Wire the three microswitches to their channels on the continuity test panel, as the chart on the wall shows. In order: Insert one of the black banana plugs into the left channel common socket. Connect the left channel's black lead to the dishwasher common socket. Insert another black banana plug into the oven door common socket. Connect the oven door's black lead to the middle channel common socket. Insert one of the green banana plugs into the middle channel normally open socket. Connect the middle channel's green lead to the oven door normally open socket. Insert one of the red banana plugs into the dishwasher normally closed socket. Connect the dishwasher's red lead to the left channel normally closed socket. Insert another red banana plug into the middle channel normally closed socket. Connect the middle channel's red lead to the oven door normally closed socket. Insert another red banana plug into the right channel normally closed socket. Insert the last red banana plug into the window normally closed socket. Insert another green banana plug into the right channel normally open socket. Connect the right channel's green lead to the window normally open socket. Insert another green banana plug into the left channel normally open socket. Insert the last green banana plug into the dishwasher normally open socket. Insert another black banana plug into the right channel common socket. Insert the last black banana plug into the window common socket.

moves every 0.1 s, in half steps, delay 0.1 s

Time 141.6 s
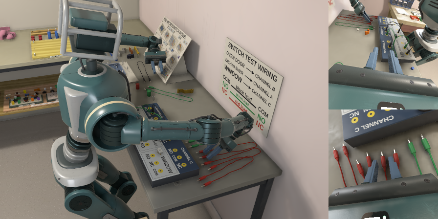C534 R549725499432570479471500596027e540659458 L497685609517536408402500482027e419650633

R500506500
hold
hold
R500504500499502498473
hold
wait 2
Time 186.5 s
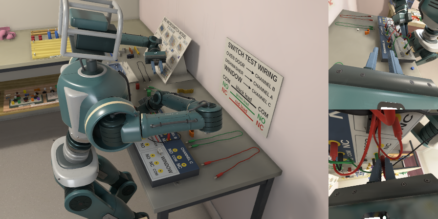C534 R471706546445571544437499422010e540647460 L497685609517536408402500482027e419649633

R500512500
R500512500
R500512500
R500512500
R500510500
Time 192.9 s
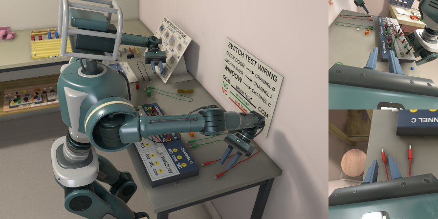C534 R564718475449577461439500579027e541645451 L497685609517536408402500482027e419649633

R483532489
R491526493
R495520498
R497514499
R500508500
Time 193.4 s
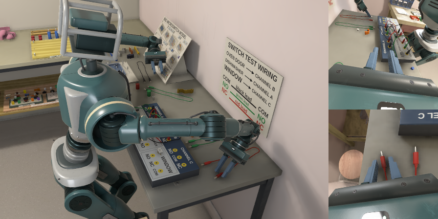C534 R560726473449576461439500579027e541648448 L497685609517536408402500482027e419649633

hold
hold
R500506500500500500473
R500504500
hold
hold
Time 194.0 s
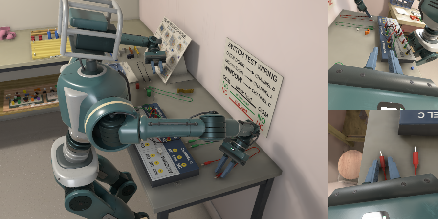C534 R560726473448576461439499579015e541648448 L497685609517536408402500482027e419649633

hold
hold
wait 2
R501476497
R501444496503498501500
R498416494525492517500
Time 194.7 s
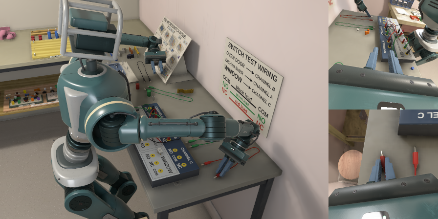C534 R560723473449576461439500579011e541645446 L497685609517536408402500482027e419649633

R492406490550486533500
R487410481571480538500e487478416
R481422477582478532500e481486405
R477434472588478522500e469496390
R474444469593480509500e457508379
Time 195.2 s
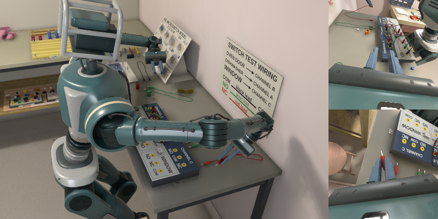C534 R557702469435575488435453559011e538640430 L497685609517536408402500482027e419649633

R465456472594482494500e441514370
R456470484591482482500e428520375
R450490509588482467500
R448508533582484456500
R446524545576486445500
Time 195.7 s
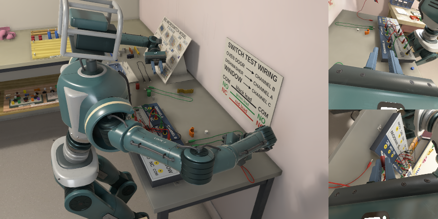C534 R548693465439570537423436496011e523644399 L497685609517536408402500482027e419649633

R445532547567488438500
R436542542552490437500
R427548534537494442500
R432544522521496463500
R445534511
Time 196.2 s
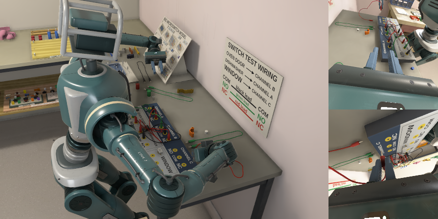C534 R530702476472565570406498465011e498652379 L497685609517536408402500482027e419649633

R470520504502500499500
R487508500
hold
hold
hold
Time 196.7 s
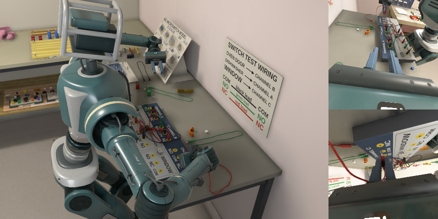C534 R524706477474565572406501465011e496652378 L497685609517536408402500482027e419649633

hold
hold
hold
R501502502
R501508502
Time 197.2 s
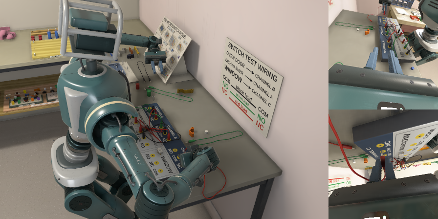C534 R524706477474565572406500465011e497652378 L497685609517536408402500482027e419649633

R500514500
R500516500
R500514500
R500512500
R500512500
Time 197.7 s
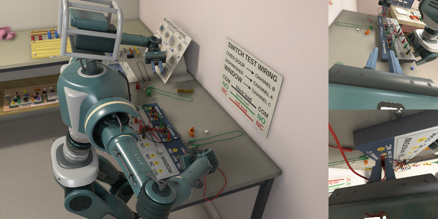C534 R524709477473565572406500465011e498652379 L497685609517536408402500482027e419649633

R500512500
R500510500
hold
hold
hold
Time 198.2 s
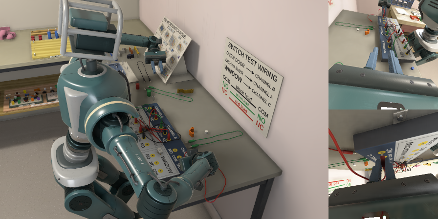C534 R524711477474564572406501465011e498653379 L497685609517536408402500482027e419649633

R500512500
R499520498
R499522498
R500522500497500499500
R500522500
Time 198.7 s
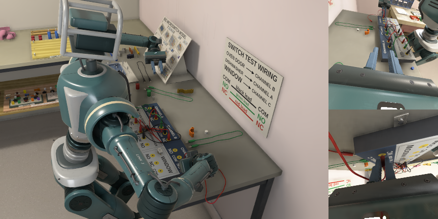C534 R524712477474564572406501465011e498653379 L497685609517536408402500482027e419649633

R500520500
R499520498
hold
R500514500
R500508500
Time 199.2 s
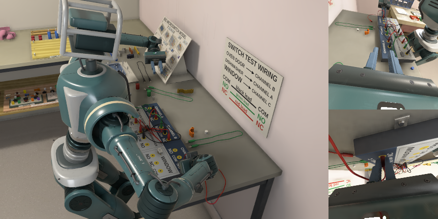C534 R524713477474563573406501465011e499653379 L497685609517536408402500482027e419649633

R500504500
R500500500
hold
hold
R502500499500500500516
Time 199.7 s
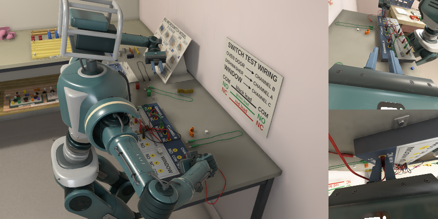C534 R524713478474565572406501465011e499653379 L497685609517536408402500482027e419649633

hold
hold
hold
hold
hold
R501496497
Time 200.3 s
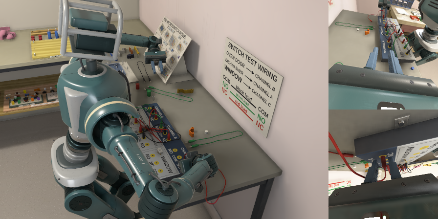C534 R525713477474565572406501465027e499653380 L497685609517536408402500482027e419649633

R507478483
R515456469499502503500
R525434470492512518500
R534426482485524535500
R539440501475538556500
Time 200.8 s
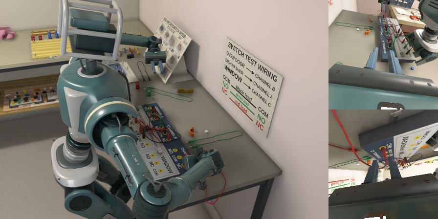C534 R529701472472565570404488473027e496652378 L497685609517536408402500482027e419649633

R538462516467548569500e557488529
R535480526460552574500
R533492527456554573500
R531500527453556572500
R531506527452558568500
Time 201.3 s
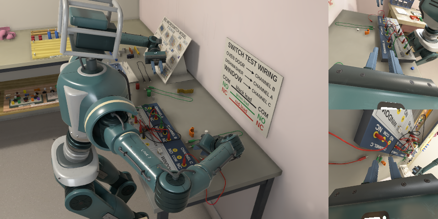C534 R538695477461567563426436522027e508650385 L497685609517536408402500482027e419648633

R528512526450558567500
R528516524447558566500
R527520522444560563500
R526526520442560559500e546460558 Le499500498
R528530520441560555500e545462560
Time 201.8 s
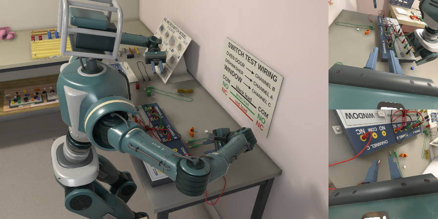C534 R545700484450569552501440580027e524646400 L497685609517536408402500482027e419648633

R529534517438560554500e540488558
R527546516438560552500e537518555
R527552516442556546500e535522557
R524552515458540530500e529520551
R519546510478520514500
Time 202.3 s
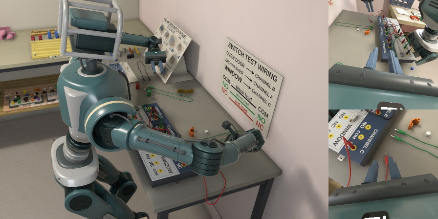C534 R553711488443570543557496582027e533648415 L497685609517536408402500482027e419648633

R512528504491508505500
R504510501
hold
hold
R491512505
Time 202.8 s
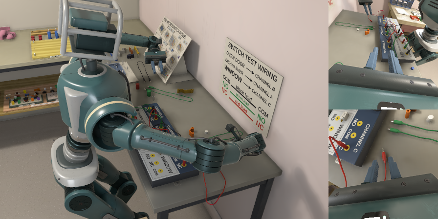C534 R554715489443571542560501580027e535649417 L497685609517536408402500482027e419649633

R483524512e499524496 Le498500501
R476532517
R476534517
R481530513
R488526508
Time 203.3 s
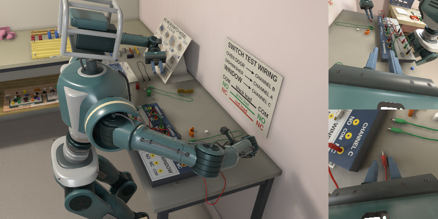C534 R549722492443571542560500580027e534654417 L497685609517536408402500482027e419649633

R495520504
R499514503
hold
R500504500
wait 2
R500504500500500500474
hold
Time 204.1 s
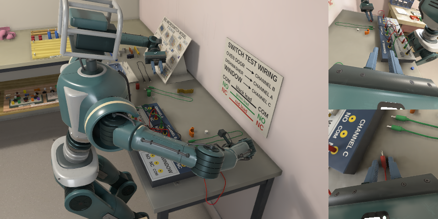C534 R548725493443571542560500580026e535656418 L497685609517536408402500482027e419649633

hold
hold
hold
hold
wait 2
R497474499
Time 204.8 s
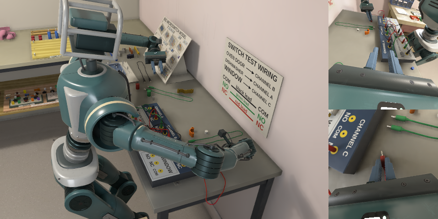C534 R549725493443570542560500580011e535656418 L497685609517536408402500482027e419649633

R497442499501494497500
R493414498519472487500
R486406496536448476500e491468482
R480408492547432471500e491472482 Le500504500
R475418490551426469500e493482486
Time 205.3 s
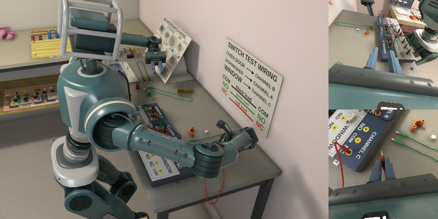C534 R546707492442571540537480591011e533649413 L497685609517536408402500482027e419648633

R468432488552424469500e488494479
R464440487555422470500e489492481
R457450486557420469500
R452458485558422471500
R448468485560422472500
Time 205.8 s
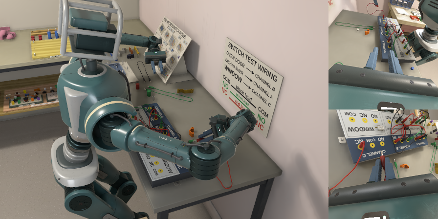C534 R538692489437571533472440575011e530647409 L497685609517536408402500482027e419649633

R443478484559420475500
R443486484560420477500e490510484
R442490487560420477500e490508483
R440492485562422478500e488508483
R440496485563422480500e490510483
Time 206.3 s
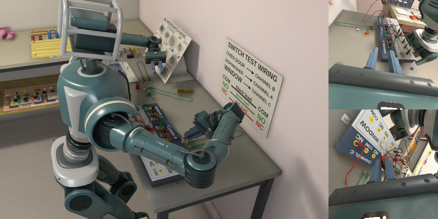C534 R524687485434571525427432499011e527650404 L497685609517536408402500482027e419649633

R438498486562422482500
R434502487562422482500
R431512486562424484500
R431526486561426487500
R443556489555430489500
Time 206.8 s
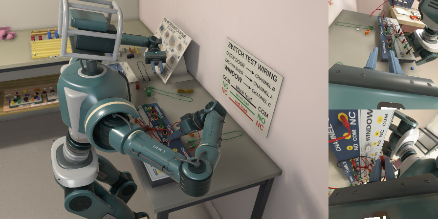C534 R507687481431571517447467422011e524654400 L497685609517536408402500482027e419649633

R459580491548440491500
R473580495530462496500e496528499
R484564497
R493536498
R499514498
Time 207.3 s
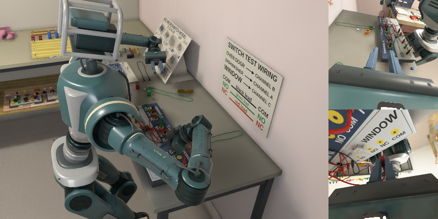C534 R497704479430570511484500401011e522661399 L497685609517536408402500482027e419649633

hold
R500500500500500500500
hold
R501506502
R503512501
R502516499
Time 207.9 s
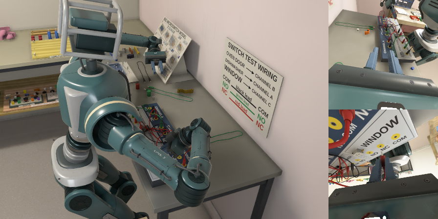C534 R497706479430571511484500401011e522662399 L497685609517536408402500482027e419649633

R500514500
R500512500
R501510502
R500510500
R500510500
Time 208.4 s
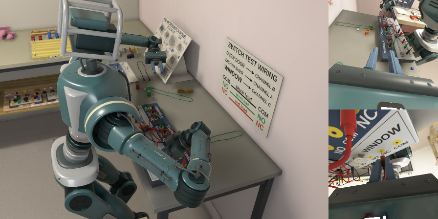C534 R497710479430570511484500401011e522663399 L497685609517536408402500482027e419649633

hold
R500504500
hold
hold
R499510498
R499518498
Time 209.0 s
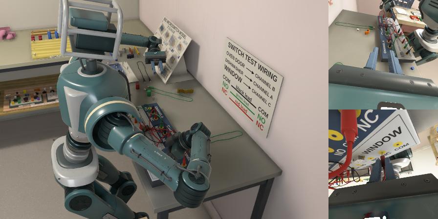C534 R497711479430570511484500401011e522664400 L497685609517536408402500482027e419649633

R499522498
R499520498
R499522498
R499518498
R499518498
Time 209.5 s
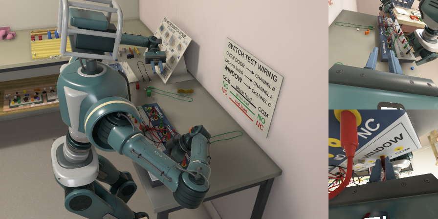C534 R497713479429569512484500401011e522665400 L497685609517536408402500482027e419649633

L502500499
R499512498
R499506498
R500502500
R500498500
hold
